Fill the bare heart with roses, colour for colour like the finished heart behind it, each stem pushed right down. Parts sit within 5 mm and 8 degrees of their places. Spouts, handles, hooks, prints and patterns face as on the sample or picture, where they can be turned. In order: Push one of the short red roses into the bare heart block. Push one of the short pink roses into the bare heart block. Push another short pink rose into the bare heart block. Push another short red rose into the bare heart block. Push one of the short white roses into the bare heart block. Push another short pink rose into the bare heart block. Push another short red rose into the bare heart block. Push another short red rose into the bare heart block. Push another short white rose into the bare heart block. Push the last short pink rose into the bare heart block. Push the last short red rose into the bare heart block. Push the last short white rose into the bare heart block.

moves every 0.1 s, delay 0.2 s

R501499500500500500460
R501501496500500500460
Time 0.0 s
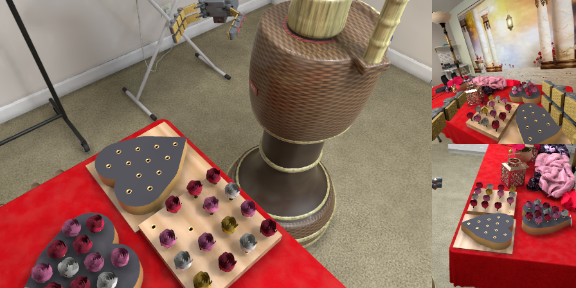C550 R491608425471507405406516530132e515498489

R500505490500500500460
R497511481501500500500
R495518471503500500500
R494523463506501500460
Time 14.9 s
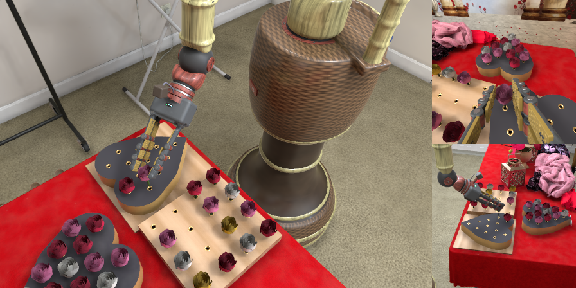C550 R460656365459557429413500550031e507514426

R501501502499500501500
R501504503499500502500
R501508502
R500510501500500501500
R501513501
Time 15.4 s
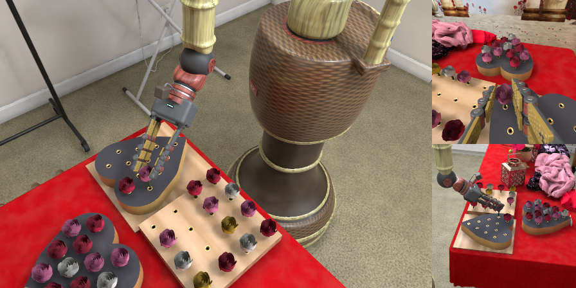C550 R461657365458556428413499550031e506515425

R501514502
R501514502
R501513502
R501509501
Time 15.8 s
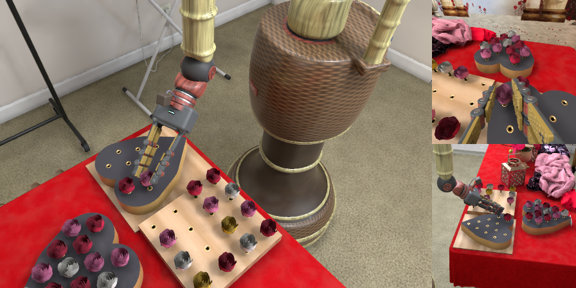C550 R460661365458555428413499550031e503520424

R501504501500500500510
R502502502501500500508
R502501502
hold
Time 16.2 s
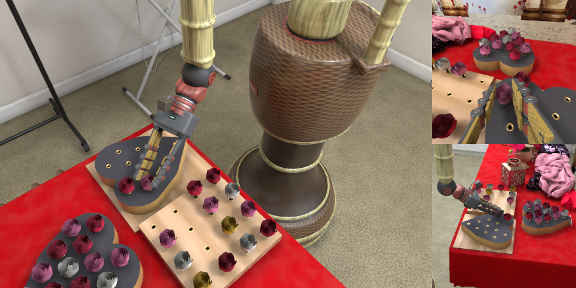C550 R460665365458554428413499550031e502524423

hold
hold
hold
R501497501
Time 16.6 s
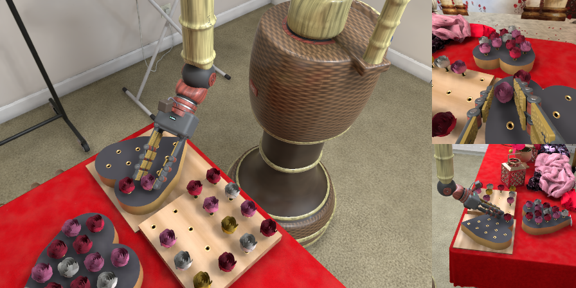C550 R461666365458555428413498550039e502524422

hold
hold
hold
R501491503
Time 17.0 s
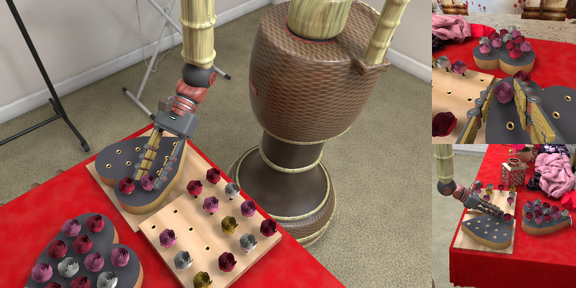C550 R461666365458555428413498550039e502524422

R503482505
R506468506500499500500
R510460504500498499500
R512461496500496500500
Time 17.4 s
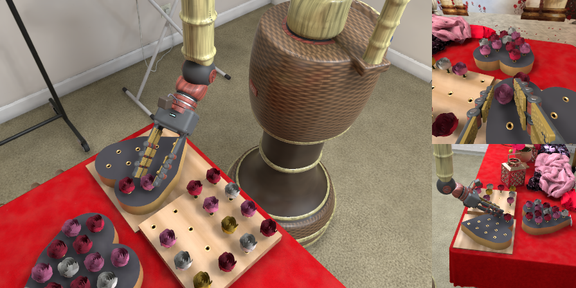C550 R461664366458555428413498550039e503521424

R515469486500495500507
R516483472500494499500
R517496461500492499500
R517509456499491499500
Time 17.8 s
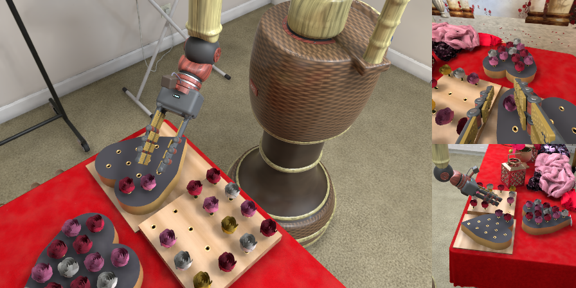C550 R466648364461556427411498546039e512508427

R516516456499492500500
R513520459499493500500
R511521464500494500500
R508518474
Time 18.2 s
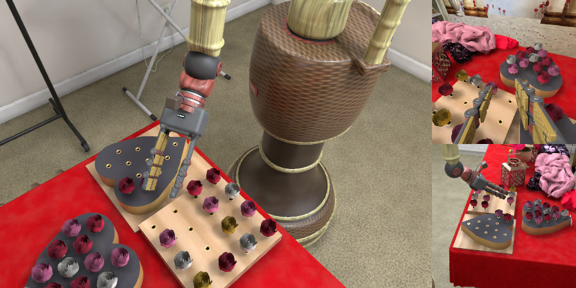C550 R472651347470556423407499536046e514511418

R505513484
R502506494499500500500
hold
hold
